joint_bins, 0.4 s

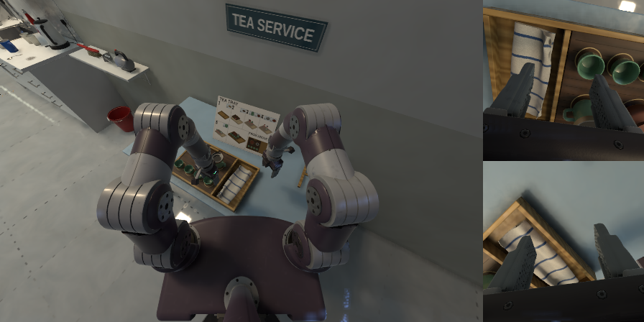R joints -7 21 46 88 1 24 -113, 424 -142 196, 1 1 -100, -87 -50 -1, 70. L joints -6 16 48 98 1 18 -27, 374 155 191, -1 -1 -100, 53 85 -1, 66. Torso joints 850. Base. Head 0 57. Camera 12 0 913, 54 0 -84, 0 -100 0

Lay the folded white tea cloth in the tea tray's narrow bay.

157 107 139 155 127 112 135 205 152 127 125 127 130 132 102 204 128 128 128 128 128 128
